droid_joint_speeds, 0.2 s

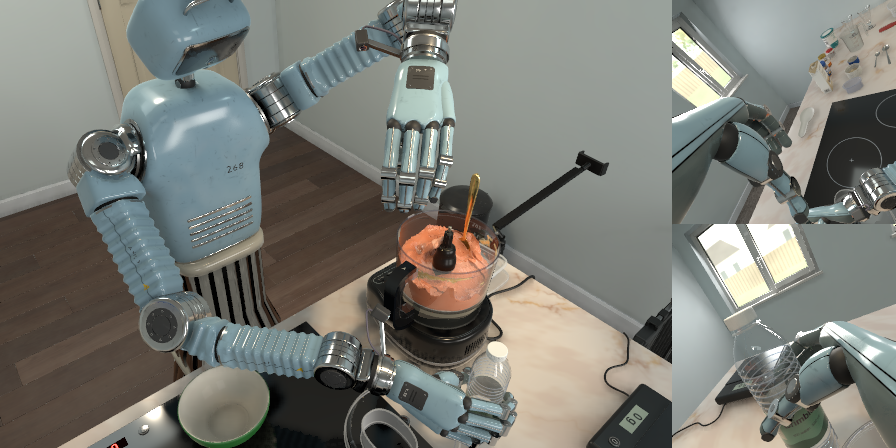R joints 51 11 -35 62 40 -18 66, 698 142 1013, 2 92 -40, 100 0 6, 57, tips 16 49 129, 25 122 128, 7 122 128, -12 122 122, -28 118 106. L joints 122 72 -86 90 124 -57 -2, 538 67 1355, 0 0 -100, -67 74 0, 75, tips 16 -43 128, 25 -135 127, 6 -135 127, -12 -135 123, -28 -138 107. Torso joints 449. Camera 932 -358 1712, -62 50 -60, 63 78 0

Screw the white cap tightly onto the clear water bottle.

[0.01, 0.00, -0.01, -0.02, 0.01, 0.02, -0.01, 0.60, 0.000, -0.043, 0.000, 0.002, 0.049, 0.004, -0.001, 0.029, 0.009, 0.000, 0.012, 0.001, 0.000, 0.000, 0.000, 0.00, 0.00, 0.00, 0.00, 0.00, 0.00, 0.00, 0.30, 0.000, 0.000, 0.000, 0.000, 0.000, 0.000, 0.000, 0.000, 0.000, 0.000, 0.000, 0.000, 0.000, 0.000, 0.000, 0.000]
